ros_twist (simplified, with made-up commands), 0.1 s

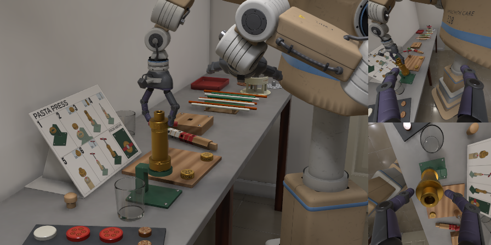R 454 -178 1152, 0 0 -100, 68 -74 0, 64, tips 0 -41 146, 0 40 146. L 321 173 1359, -33 -87 -38, -93 37 -6, 126, tips 0 75 146, 0 -74 147. Base. Camera 662 1151 1583, -20 -93 -31, -98 21 0

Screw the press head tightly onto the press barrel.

right_twist: {linear: {x: 0.000, y: 0.000, z: 0.000}, angular: {x: 0.00, y: 0.00, z: 0.00}}
right_gripper: {position: 0.055}
right_thumb: {thumb_x: 0.000, thumb_y: 0.000, thumb_z: 0.000}
right_index: {index_x: 0.000, index_y: 0.000, index_z: 0.000}
left_twist: {linear: {x: 0.000, y: 0.000, z: 0.000}, angular: {x: 0.00, y: 0.00, z: 0.00}}
left_gripper: {position: 0.126}
left_thumb: {thumb_x: 0.000, thumb_y: 0.000, thumb_z: 0.000}
left_index: {index_x: 0.000, index_y: 0.000, index_z: 0.000}
cmd_vel: {linear: {x: 0.000, y: 0.000}, angular: {z: 0.00}}
